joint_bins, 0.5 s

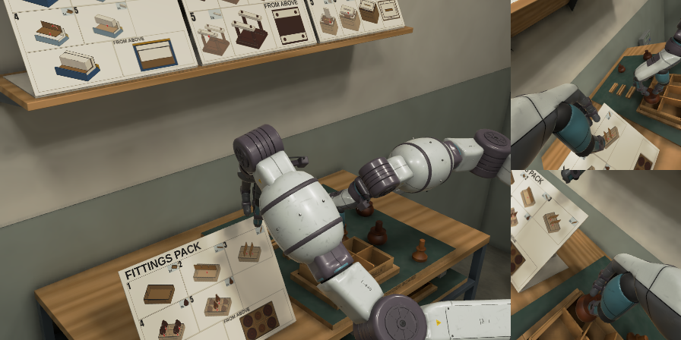R joints 142 -7 -88 79 -111 77 -110, 720 387 160, 5 2 -100, 94 34 6, 11, tips 22 42 153, 30 71 154, 5 75 155. L joints 131 66 -49 67 91 -101 -26, 733 629 322, 0 0 -100, -87 50 0, 32, tips 22 -32 154, 30 -84 155, 6 -84 154. Torso joints 285. Base. Camera -192 1451 1026, 68 -60 -43, -65 -76 3

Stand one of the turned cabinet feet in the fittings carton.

117 130 117 138 113 119 143 0 128 128 128 128 128 128 128 127 128 128 128 128 128 128 128 128 68 128 128 128 128 128 128 128 128 128 128 128 128 128
